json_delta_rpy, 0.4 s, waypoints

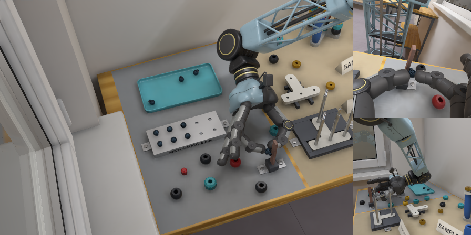R 499 206 838, -95 1 -31, -6 98 21, 7, tips 0 -16 158, 30 95 177, 0 14 162, -30 105 172. Base. Camera -47 462 1715, 62 -6 -78, -19 -98 -8

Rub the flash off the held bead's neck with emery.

{"arm": {"position": {"x": 2.2, "y": 2.6, "z": 2.2}, "rotation": {"roll": 0.0, "pitch": -0.2, "yaw": 0.0}, "grip": 0.00, "thumb": {"thumb_x": 0.0, "thumb_y": 9.9, "thumb_z": -6.0}, "index": {"index_x": 0.0, "index_y": 0.6, "index_z": -0.8}, "middle": {"middle_x": 0.0, "middle_y": -17.1, "middle_z": -11.0}, "ring": {"ring_x": 0.0, "ring_y": 3.7, "ring_z": -2.7}}, "base": {"forward": -0.1, "left": 0.0, "turn_left": 0.0}}
